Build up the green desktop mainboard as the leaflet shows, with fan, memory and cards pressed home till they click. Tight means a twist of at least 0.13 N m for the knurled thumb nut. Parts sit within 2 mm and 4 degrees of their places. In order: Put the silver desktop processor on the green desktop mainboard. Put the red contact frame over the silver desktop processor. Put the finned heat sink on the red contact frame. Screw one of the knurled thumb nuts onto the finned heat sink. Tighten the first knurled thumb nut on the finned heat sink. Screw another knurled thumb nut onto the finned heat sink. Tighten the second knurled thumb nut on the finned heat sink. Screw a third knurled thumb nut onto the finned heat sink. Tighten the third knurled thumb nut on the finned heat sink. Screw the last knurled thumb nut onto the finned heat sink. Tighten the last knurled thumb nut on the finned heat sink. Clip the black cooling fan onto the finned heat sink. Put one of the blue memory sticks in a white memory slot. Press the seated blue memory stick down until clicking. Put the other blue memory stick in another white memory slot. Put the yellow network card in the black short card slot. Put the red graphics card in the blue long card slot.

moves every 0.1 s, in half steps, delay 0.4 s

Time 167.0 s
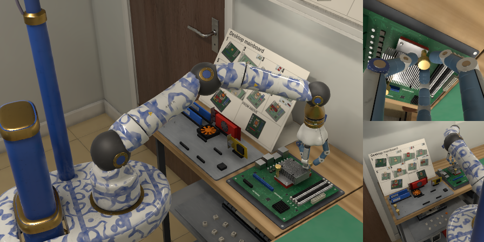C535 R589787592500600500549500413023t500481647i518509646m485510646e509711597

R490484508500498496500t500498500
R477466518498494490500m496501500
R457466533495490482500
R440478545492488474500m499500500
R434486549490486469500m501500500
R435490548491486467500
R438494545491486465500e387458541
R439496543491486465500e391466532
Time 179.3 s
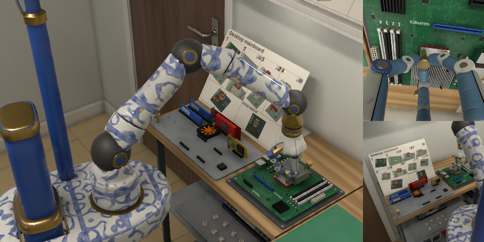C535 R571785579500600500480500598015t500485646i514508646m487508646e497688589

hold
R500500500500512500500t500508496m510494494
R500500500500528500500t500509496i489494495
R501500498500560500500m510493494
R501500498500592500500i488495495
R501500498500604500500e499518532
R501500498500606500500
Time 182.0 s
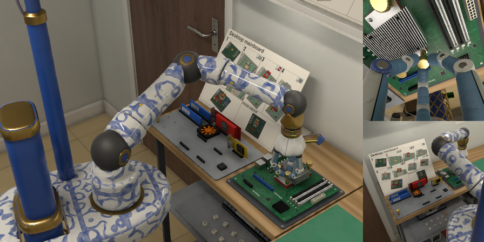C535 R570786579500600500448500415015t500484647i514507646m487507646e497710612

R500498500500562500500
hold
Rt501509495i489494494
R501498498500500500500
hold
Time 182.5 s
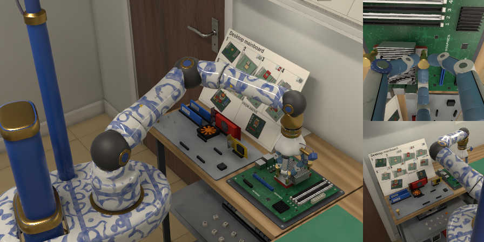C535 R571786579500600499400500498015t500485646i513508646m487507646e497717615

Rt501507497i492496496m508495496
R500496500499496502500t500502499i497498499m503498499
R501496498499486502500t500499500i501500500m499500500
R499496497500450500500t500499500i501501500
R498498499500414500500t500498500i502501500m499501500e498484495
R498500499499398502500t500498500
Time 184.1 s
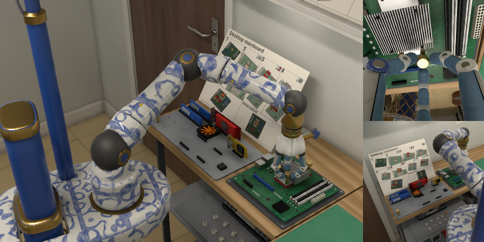C535 R570785579500600500501500400023t500481646i516510646m483509647e497707610

R500498500502394501500e500478480
R501498498500396500500
R500500500500396500500
R500500500500394500500e501480478
R500500500500394500500
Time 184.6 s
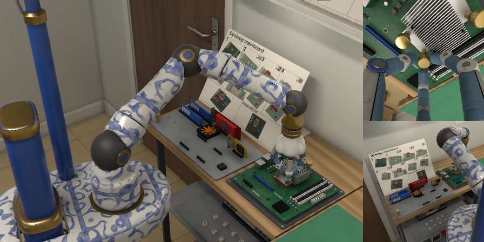C535 R571785579500600500585500447024t500480646i517510646m483510647e497701605

R501500503499396502500
R502498501499394502500e504482476
R500498500502394501500
R499500502502394501500e503484475
R500500500500396500500
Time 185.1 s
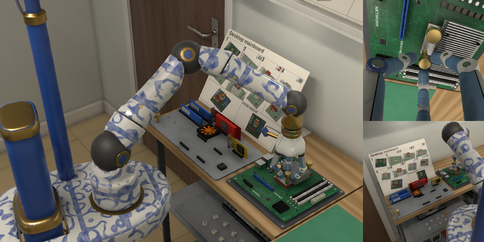C535 R571785579500600499590500543025t500479646i518511646m482510647e497695599

R499500502500396500500
R497498501499394502500e503486475
R500498500500394500500
R501500503502396501500
R500500500502396501500e504490476
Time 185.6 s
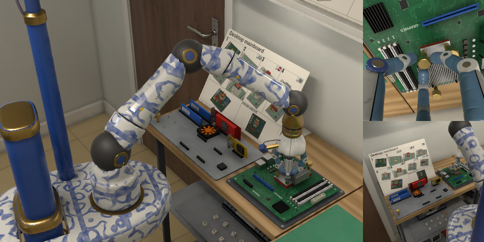C535 R571785579500600499512501599025t500479646i518511646m482510647e498690592

R498500499500394500500
R497500501500400500500
R500498500500440500500
R500498500500480500500
R499500502
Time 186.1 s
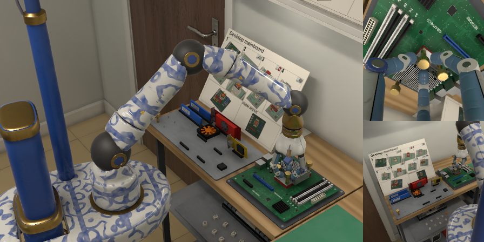C535 R571785579500600500423500564025t500479646i518511646m482510647e498687584

hold
Rt500502500i498498500m503498500
R501498498500512500500t500504500i496497500m504497500
R502498496501528498500t500504500m505497500
R503500497501560498500t500504500i496498500m505497500
R501500498500588500500t500504500i496498500m501500499
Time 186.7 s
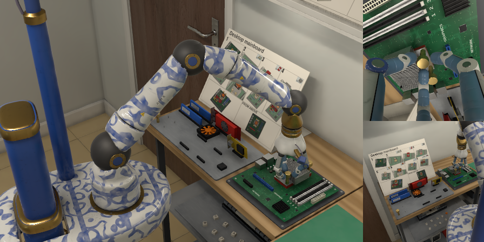C535 R571785579500600499405500532025t500479646i518511646m482510647e499685581

R501500498500602500500t500501500i498500500m502497499
R500500500500604500500t500503498i493497496m507494496
R500500500500604500500t500506496i488495493m512491493e498514530
R501500498500604500500t500509496i486494492m514491492
R501498498500606500500t500508496
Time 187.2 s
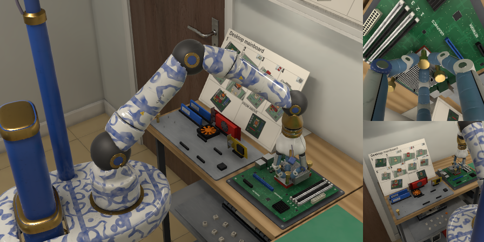C535 R571785579500600500427500568017t500484647i515508647m486509648e498686583

R502498496500604500500e498516530
R502498496500604500500
R501498498500604500500i486495493
R502498496500604500500e497520527
R502498496498604499500
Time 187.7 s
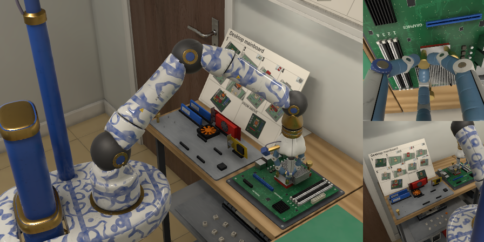C535 R571785579500600500517500599015t500485646i514507646m487509647e498689590

R502498496498604499500
R502498496501606498500i485497493
R502496496501606498500e500522524
R502496496500604500500
R502496496500604500500i484497493m511492494
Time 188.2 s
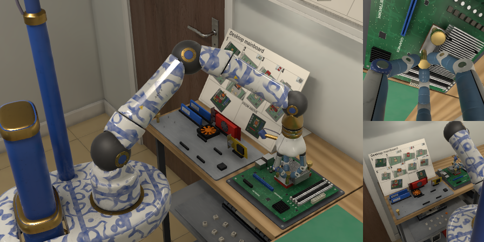C535 R571785579500600500591500541015t500485646i515506646m488508647e497694598

R500496496500604500500e499522522
R500496496500604500500
R500496496500604500500
R500496496500606500500e498524519
R500496496500606500500
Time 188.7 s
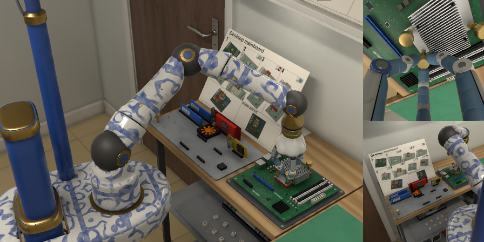C535 R571785579500600500584500446015t500484646i514506646m487507647e497699604

R499496497500604500500i487497493m513494493
R499496497498604499500e500524515
R501496498500604500500
R501496498500604500500e503524512
R501496498500604500500
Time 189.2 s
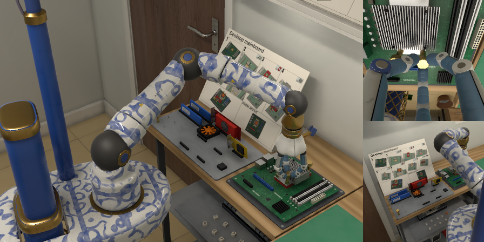C535 R571785579500600500500500400015t500484646i513507646m486507647e497706609

R501496498500604500500i488496494m515494492
R502496496501604498500e500522509
R501496498500598500500
R501496498500562500500
Ri487494493
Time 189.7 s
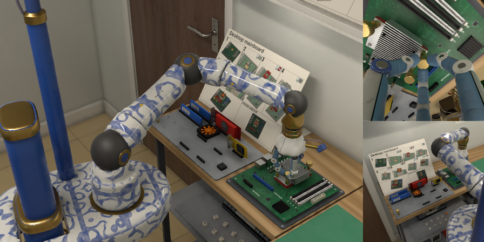C535 R571786579500600500417500444015t500485646i512508646m486508647e497712612

hold
hold
R500496500498496499500t500503499i494497497m508496497
R500496500497484501500t500499500i499500500m501500500
R498496499499448502500i501500500m499500500e502494496
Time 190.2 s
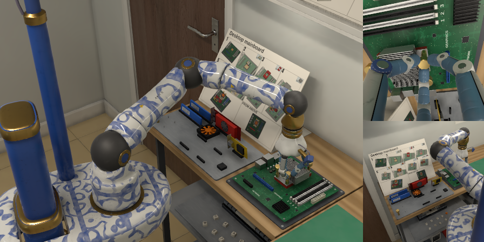C535 R571786579500600500400500508015t500486645i513508646m486509647e498716614

R498498499499414502500t500498500i501500500m499501500
R498500499500398500500i502500499m499501499
R498500499500394500500t500498499i502501499m499502499e498476490
R498500499500394500500
R498500499499394502500t500498500e500482489
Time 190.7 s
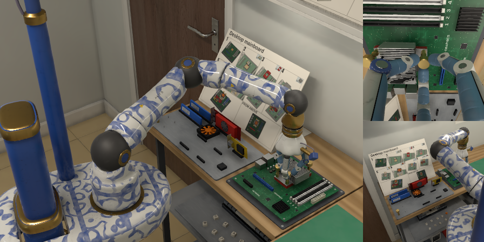C535 R571785579500600499402500482018t500484646i514509647m484509648e497715613

R498498499499394502500t500499500
R500500500500394500500e499478487
R501500498502394501500t500501500
R501498498501394503500i501501501m499500500e500480485
R501498498500394500500
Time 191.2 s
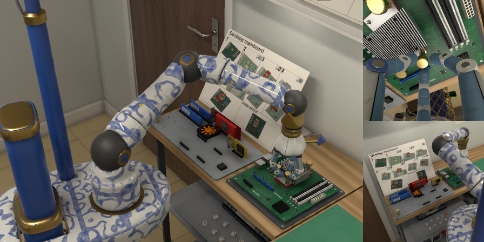C535 R571785579500600499462499407023t500481646i516510646m483511647e497709611

R500500500500396500500t500501500
R498500499500396500500e499478482
R500500500500394500500
R500498500499394502500
R500498500499394502500t500499501e504480477
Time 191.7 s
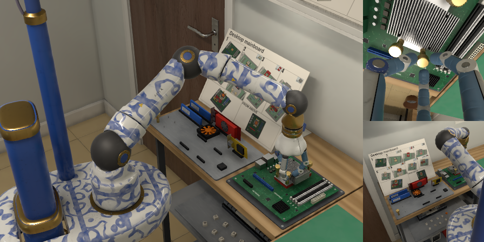C535 R571785578500600499558500418024t500481646i517511647m482511647e497703607

R500500500502394501500i501499500m500499500
R500500500502394501500
R501500498500396500500t500499500e504484477
R500500500500396500500
R499498502499394502500
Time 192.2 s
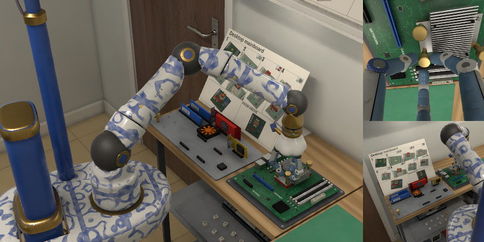C535 R571785578500600499600500505024t500481646i517511647m482511647e497697601

R500498500499394502500e503484475
R501500503500394500500
R501500503502394501500
R500498500502394501500m501500499e503488475
R500500500500394500500
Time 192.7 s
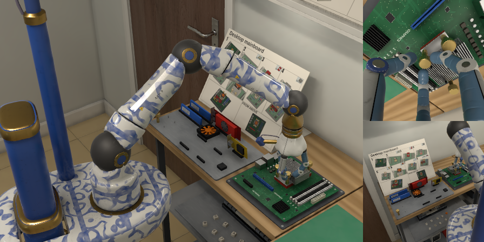C535 R571785578500600499550501587025t500480647i518510647m482510647e497691594

R499500502500394500500
R498500499500396500500
R498498499500396500500e502490477
R497498501502402501500
R499500502502438501500
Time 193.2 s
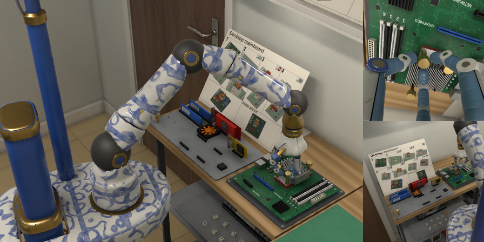C535 R571785579500600499454500589024t500480647i518510647m483510646e498688587

hold
hold
hold
R501500498498512499500t500505500i495497500m504498500
R501500498499528497500
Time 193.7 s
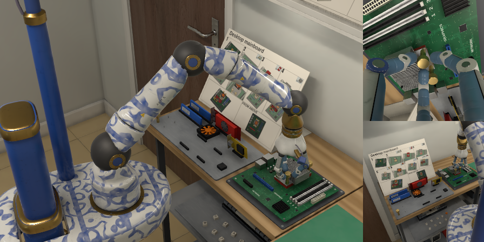C535 R571785579500600500405500531024t500480647i518510647m483510646e499685580

R501500498501560498500t500505500i495497500m504498500
R501498498500590500500i499500499m501499500
R501498498500602500500t500503498i494498497m504496497
R500500500500604500500t500506496i489495494m509493494
R500500500500604500500t500509495i485493492m512491492
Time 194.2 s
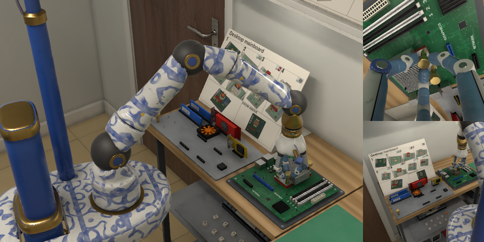C535 R571785579501600499411501546018t500484647i515508647m485509647e498685580

R501498498501604498500i486494493m512492493e497512531
R501498498501604498500
R501498498500604500500m511492494
R502498496500604500500
R502498496500604500500e498518530
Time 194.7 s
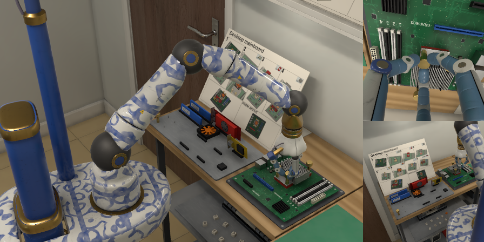C535 R571785579500600500487500599015t500485646i514507646m486508646e498687586

R502498496500606500500
R502498496500606500500
R502498496499604497500i485496493
R502496496499604497500e497522527
R502496496500606500500
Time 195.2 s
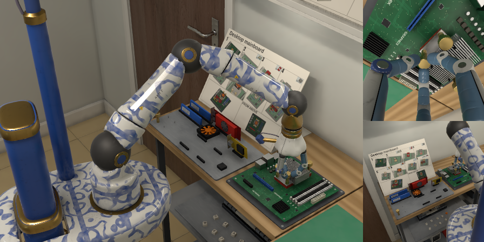C535 R571785579500600500576500565015t500486646i514507647m487508646e497691594

R502496496500604500500
R501498494501604498500e500522524
R501496494501604498500
R500496496500604500500
R500496496500604500500e500524520
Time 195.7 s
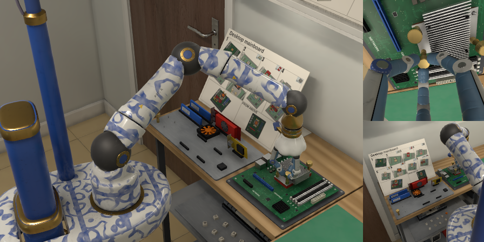C535 R571785579500600500596500472015t500485646i514506647m487507646e497697601

R500496496500606500500
R500496496498606499500i486497493m511495494
R500496496498604499500e499524517
R500496496501604498500
R500496496501604498500e502524514
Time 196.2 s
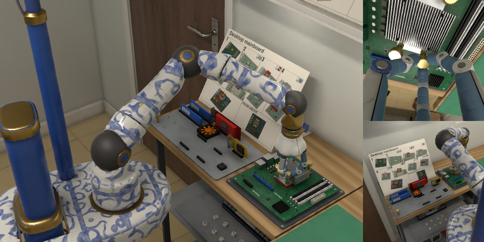C535 R571785579500600500530500405015t500484646i513506646m486507646e497703607

R499496497500606500500i488496494m513495494
R501496498500604500500
R501496498501604498500e502522510
R501496498501604498500i489494494m514495493
R501496498500598500500e503522508
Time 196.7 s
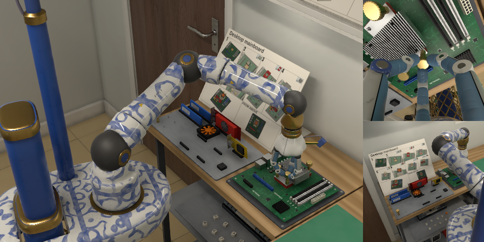C535 R571786579501600500437500423015t500485646i512508646m485507646e497709611

R501496498502562501500
hold
R501496498500502500500
Rt500507497i488493493m514493492
Rt500505498i490495495m511495494
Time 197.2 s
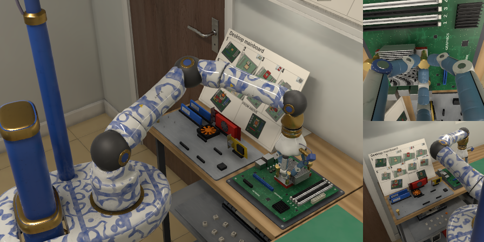C535 R571786579500600499400501504015t500486646i513508647m486509646e497715614

R498496499500496500500t500502499i497498498m504498498
R498496499500486500500t500499500i501500500m499500500
R498498499499450502500t500499500i501501500m499501500
R498498499499412502500t500498500i501501500m499501500e499484493
R498500499500396500500t500498500i502501500m499502500
R496500498500394500500i502501500m499501500e497480492
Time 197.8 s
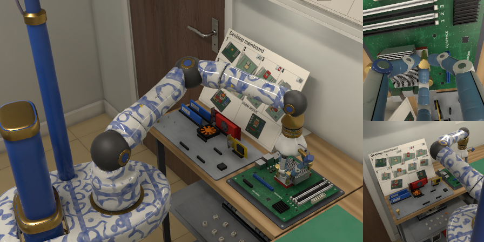C535 R571785579500600500400500507016t500486646i513509647m485509647e497715614

R498500499500396500500t500499499
R498500499499394502500
R498498499500394500500e499478488
R500498500500394500500
R500500500500394500500
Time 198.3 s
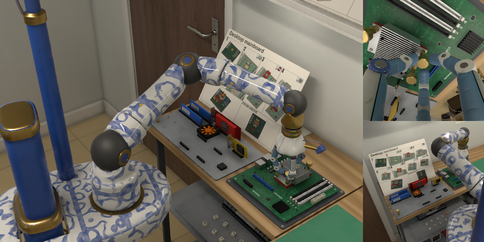C535 R571785579500600500422500437022t500482646i515510647m483511647e497711612

R501500498500394500500e499476482
R499500497500396500500
R500500500499396502500t500501500
R500498500499394502500e501480483
R500498500500394500500
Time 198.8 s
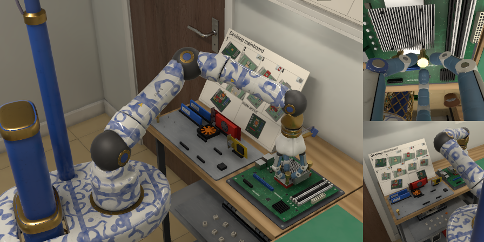C535 R571785579500600500511500401023t500481645i516510647m483511647e497704608

R500500500500394500500
R501498498500396500500e502480477
R500498500500396500500
R499500502499394502500
R500500500499394502500e504484476
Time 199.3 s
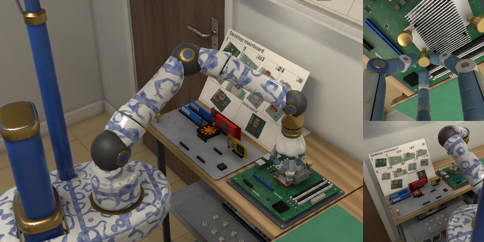C535 R571785578500600499590500456023t500482645i516511647m483511647e497698603

R502500501502394501500
R500498500502396501500
R500498500500396500500i501500500e502484477
R500500500500394500500t500499501
R499500502500394500500t500498501
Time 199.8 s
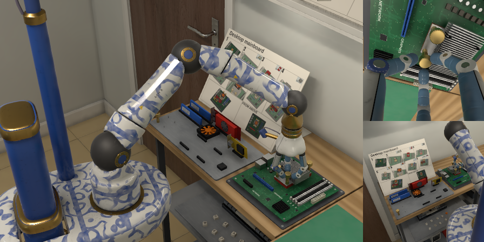C535 R571785578500600499585500552023t500482645i516511647m483511647e497692596

R500500500500394500500e502488477
R499498502500396500500
R499500502500396500500
R498500499500394500500
R498498499500394500500e503492475
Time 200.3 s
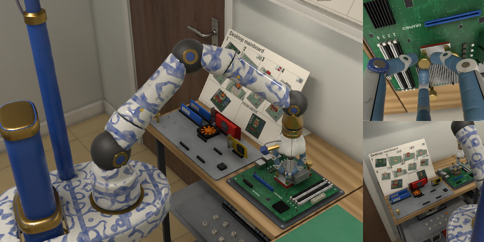C535 R571785579500600500502500600024t500481646i517511647m483511647e498688588

R499498502500402500500
R499500502500440500500
R500500500500480500500
R500500500
R500500500500500500500
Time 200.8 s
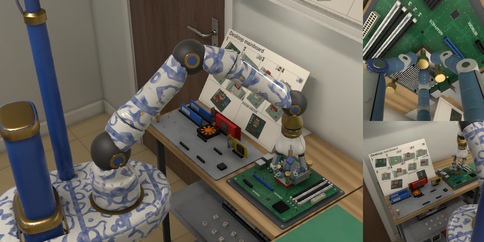C535 R571785578500600500417500556024t500480646i517511647m483511647e498685581

R501500498500502500500t500502500i497497499m503498499
R501500498500512500500t500505500i495496499m505497499
R501500498500528500500i495497500m505497500
R501500498501560498500t500505500i496498500m501499500
R501500498501590498500t500501499i498499499m502498499e497508525
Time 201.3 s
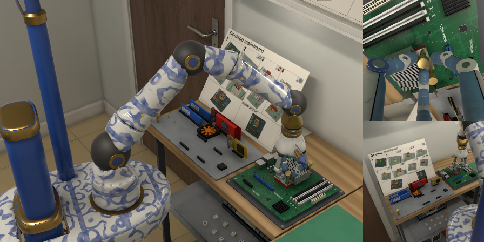C535 R571785579500600500405500532024t500480646i517511647m483511647e499684579

R501500498500602500500t500504498i493496496m507495496
R502500501500604500500t500508496i489494494m512491493
R503498499500604500500t500509496i487494493m512491493
R501498498500604500500m511491493e498514530
R502498496500604500500
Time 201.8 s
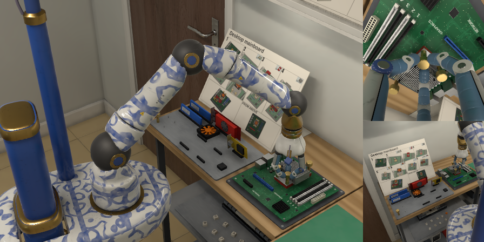C535 R571785578501600500434500575017t500484647i514508647m485510647e498685582

R502498496500604500500
R502498496500604500500e498516528
R502498496500604500500
R502498496500606500500
R502496495500606500500i486496493m510491494e498520528
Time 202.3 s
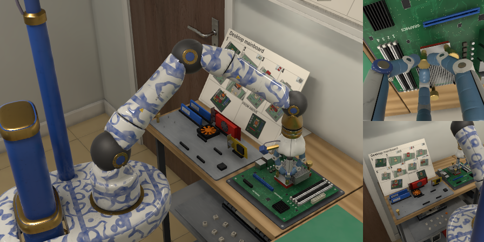C535 R571785579500600500527500596015t500486646i514507647m487509646e498689589

R502496495498604499500
R502496495498604499500
R501498494501604498500
R501496494501604498500e497522525
R501496494500604500500
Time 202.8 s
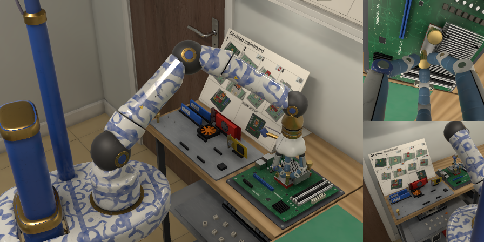C535 R571786579500600500595500531015t500485646i514507647m487509646e497693597

R501496494498606499500
R501496494500606500500
R501496494500604500500e502526521
R501496494500604500500
R500496496500604500500i487498493m510493494
